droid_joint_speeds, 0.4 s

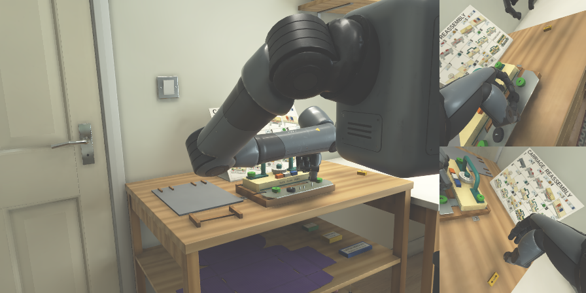R joints 70 67 -75 80 109 -45 -26, 687 -274 125, 0 0 -100, 70 71 0, 29, tips 17 24 124, 26 69 125, 6 70 124, -13 40 66. L joints 45 31 -68 108 19 -76 68, 530 -43 51, 1 0 -100, -96 26 -1, 10, tips 17 -28 107, 25 -63 109, 6 -45 63, -13 -42 57. Torso joints 676. Base. Camera -394 467 356, 96 -23 -18, -24 -97 -4

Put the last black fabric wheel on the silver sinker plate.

[0.00, 0.00, 0.00, 0.00, 0.00, 0.00, 0.00, 0.70, 0.000, 0.000, 0.000, 0.000, 0.000, 0.000, 0.000, 0.000, 0.000, 0.000, 0.000, 0.000, 0.00, -0.01, 0.00, -0.03, 0.00, 0.03, -0.01, 1.00, 0.000, 0.000, 0.000, 0.000, 0.000, 0.000, 0.000, 0.000, 0.000, 0.000, 0.000, 0.000, 0.000, 0.000, 0.000, 0.000]
